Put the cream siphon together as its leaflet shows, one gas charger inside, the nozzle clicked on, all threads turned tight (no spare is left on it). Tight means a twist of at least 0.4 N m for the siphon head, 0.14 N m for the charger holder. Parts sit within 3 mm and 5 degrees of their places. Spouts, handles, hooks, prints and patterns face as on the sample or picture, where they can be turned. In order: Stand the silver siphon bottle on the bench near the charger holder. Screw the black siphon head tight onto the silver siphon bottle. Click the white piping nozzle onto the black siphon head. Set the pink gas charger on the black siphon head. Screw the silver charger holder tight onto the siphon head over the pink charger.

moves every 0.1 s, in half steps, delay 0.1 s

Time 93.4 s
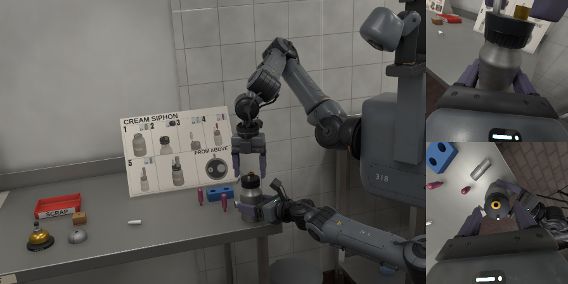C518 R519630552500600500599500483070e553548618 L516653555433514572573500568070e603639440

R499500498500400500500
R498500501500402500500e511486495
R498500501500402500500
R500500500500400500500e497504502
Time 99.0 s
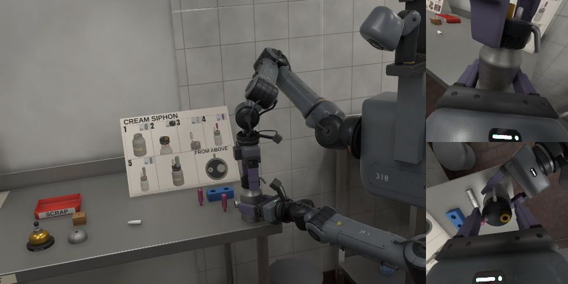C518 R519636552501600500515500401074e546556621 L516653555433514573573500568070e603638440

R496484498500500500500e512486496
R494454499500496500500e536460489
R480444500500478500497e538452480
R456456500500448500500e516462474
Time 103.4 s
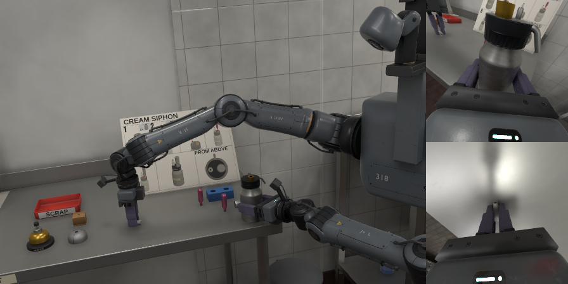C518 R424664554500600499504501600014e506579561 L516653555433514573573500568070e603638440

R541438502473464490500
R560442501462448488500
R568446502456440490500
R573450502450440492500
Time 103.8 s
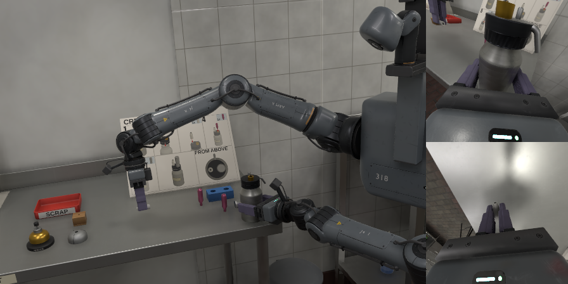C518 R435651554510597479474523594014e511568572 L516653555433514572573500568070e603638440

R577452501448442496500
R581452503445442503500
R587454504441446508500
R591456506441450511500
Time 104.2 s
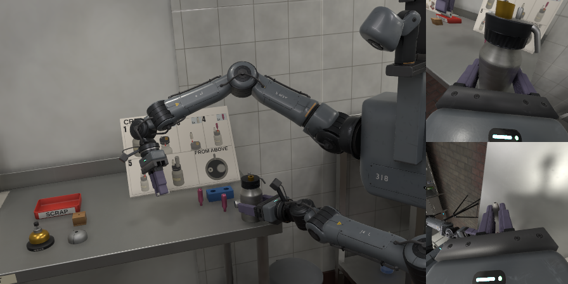C518 R452640555526583450439554558014e519562593 L516653555433514573573500568070e603638440

R591460506441454513500
R588464506442460515500
R582470505446466517500
R577474504448470517500
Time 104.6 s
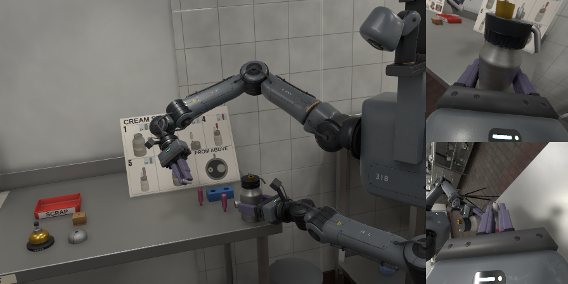C518 R472631556537559428420560508014e531565615 L516653555433514572573500568070e603638440

R570478504453476517500
R565480505456480517500
R561482503456484517500
R558482502456486517500
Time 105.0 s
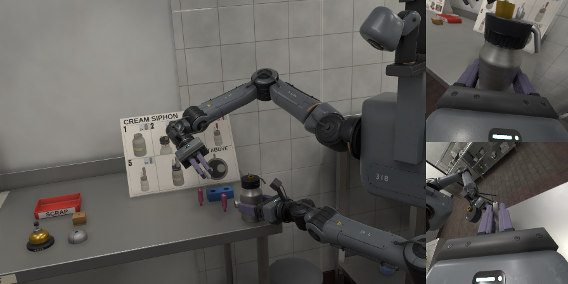C518 R487627556544537418414544475014e542574630 L516653555433514572573500568070e603638440

R560482504457488519500
R564482503455492520500
R577482501454494521500
R590480499455494520500
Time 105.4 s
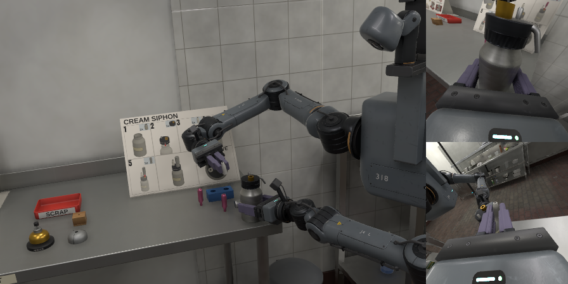C518 R502623557546515412412519457014e553587640 L516653555433514573573500568070e603638440

R586482497466496515500
R569484497481498508500
R538490498492500503500
R510496500
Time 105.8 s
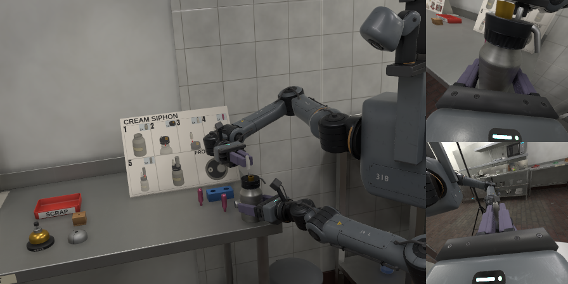C518 R519619556547500412412500453014e568595646 L516653555433514572573500568070e603638440

hold
hold
hold
hold
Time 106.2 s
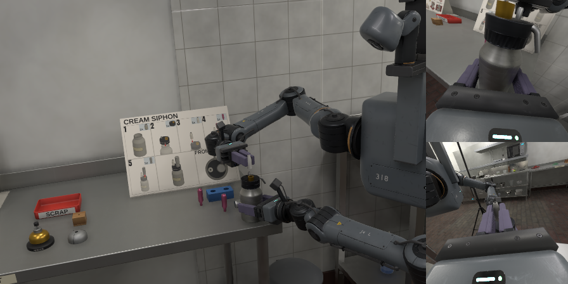C518 R519619556547500412412500453014e570596647 L516653555433514572573500568070e603638440

hold
R498510501
R497520502
R497520502
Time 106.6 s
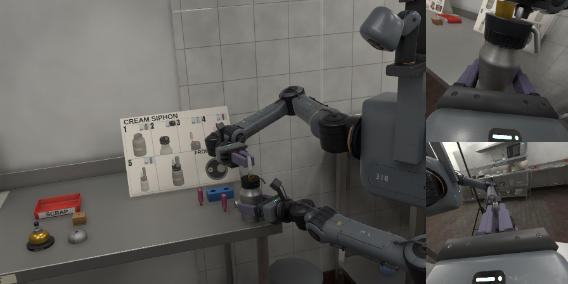C518 R519620556547500412412500453014e569595647 L516653555433514572573500568070e603638440

R498516501
R500514500
R500514500
R500516500503500500500
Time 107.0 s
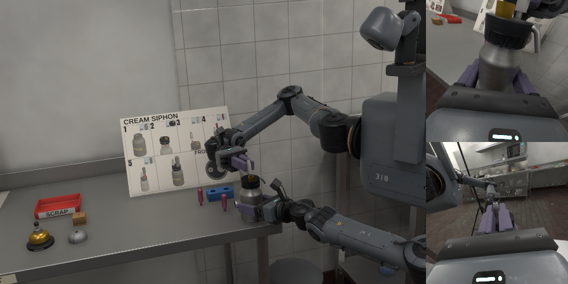C518 R519623556547499412412500453014e568595646 L516653555433514572573500568070e603638440

R500516500504500502500
R500518500506500501500
R500520500508500501500
hold
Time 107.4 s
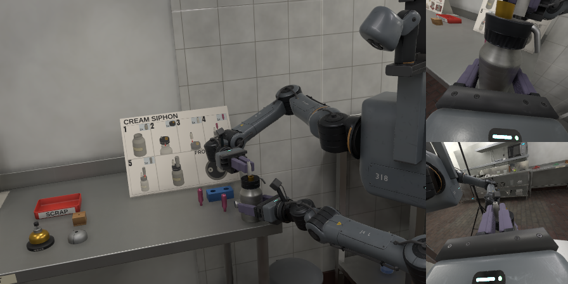C518 R519624556548500412412499452014e567594646 L516653555433514573573500568070e603638440

hold
hold
hold
hold
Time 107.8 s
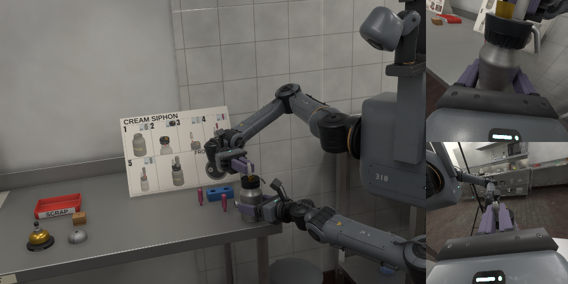C518 R519625556548501412412499452014e566593646 L516653555433514573573500568070e603639440

R500504500502502499500
R500500500499502498500
R500496500499500498500
R500494500
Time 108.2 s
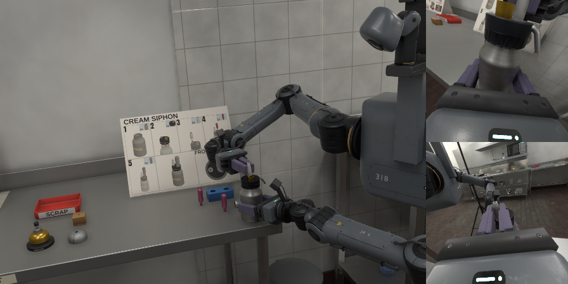C518 R519625556547500412412500453014e567593646 L516653555433514573573500568070e603639440

hold
hold
R500496500
hold
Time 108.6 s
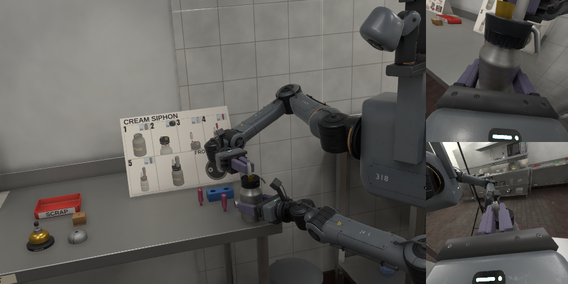C518 R519625556547501412412500453014e567593646 L516653555433514573573500568070e603639440

hold
R500498500
R500502500499500498515
hold
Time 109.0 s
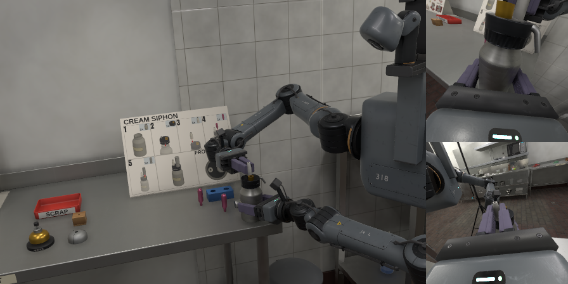C518 R519625556547501412412500453014e567593646 L516653555433514573573500568070e603639440

L498500501
hold
hold
hold
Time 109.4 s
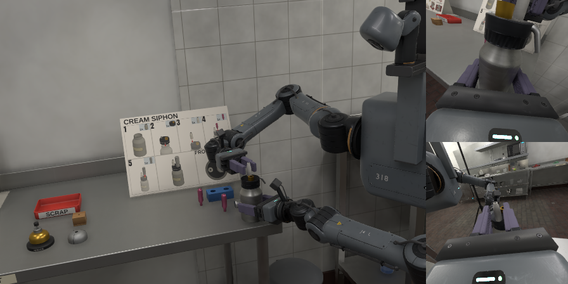C518 R519625556547500412412500453029e567593646 L516653555433514573573500568070e603638440

R496500505
R482502526
R468504545503500498500
R468508541528502480503
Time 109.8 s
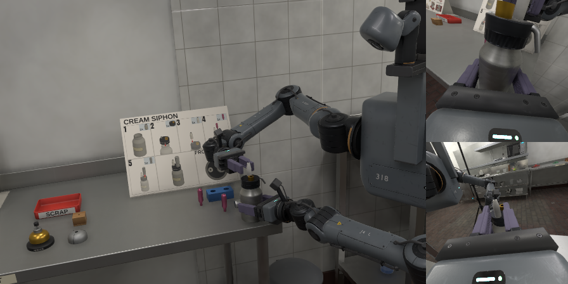C518 R516626560547500412412501453029e566594646 L516653555433514572573500568070e603639440

R473514524554504461504
R479516512563510454500
R485516503565514453506
R488514501567520452500
